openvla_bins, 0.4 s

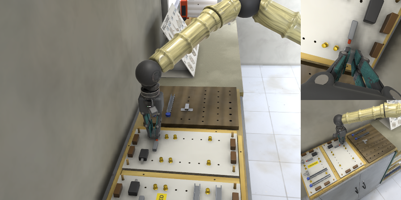R 13 107 1199, 8 85 52, -98 -3 20, 14. Base. Camera 777, -9 -85 -52

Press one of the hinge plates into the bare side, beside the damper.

129 142 136 128 128 128 0 128 128 128
